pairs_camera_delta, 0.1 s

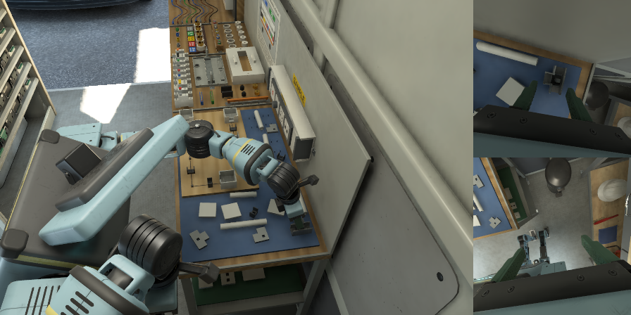R -127 273 666, -1 69 72, 14 71 -69, 110. L 190 188 1112, 30 62 73, 18 71 -68, 57. Base. Camera 1009, 1 -69 -72

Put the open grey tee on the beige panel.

R: position x=+0 y=-1 z=+0 | L: position x=+7 y=+9 z=+7 | base forward=+0 left=+0 turn_left=+0.0
